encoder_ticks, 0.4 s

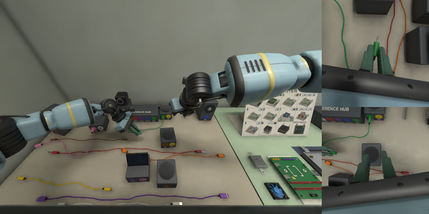R joints 127 29 -114 114 -102 60 72, 484 -79 246, 46 14 -88, 30 -96 0, 24. L joints 88 41 -94 87 -67 58 -64, 485 132 94, -9 -57 -82, -99 15 0, 11. Torso joints 504. Base. Head 0 40. Camera 116 0 589, 76 0 -64, 0 -100 0
3488,2377,747,3343,890,2727,2869,24,3055,2517,976,3039,1290,2710,1317,11,504,0,0,2048,2049,2505

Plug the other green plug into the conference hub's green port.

3490,2378,748,3344,891,2728,2870,24,3087,2520,919,3099,1194,2567,1584,0,504,0,0,2048,2049,2505
